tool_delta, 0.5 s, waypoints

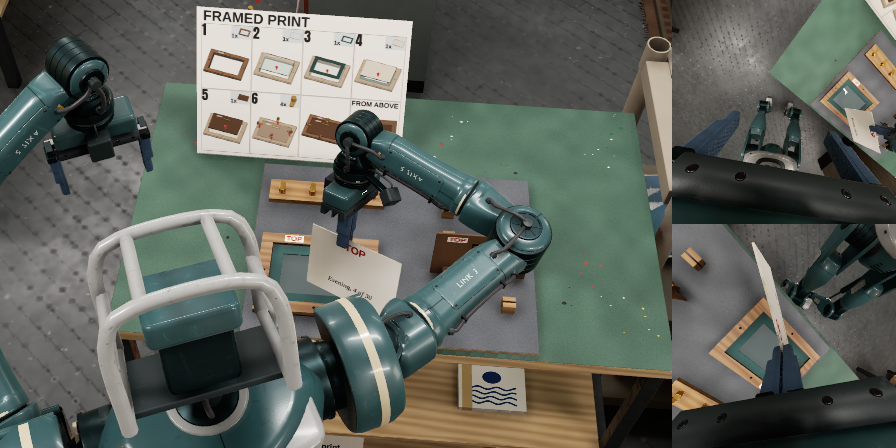R 45 1306 930, -8 94 -32, -54 -31 -78, 1. L -306 1043 854, 0 100 0, 93 0 38, 110. Base. Camera 1484, 2 80 59, 100 -2 0

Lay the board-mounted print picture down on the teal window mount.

R431510509501513428499 L500500500500500500500 B500500500
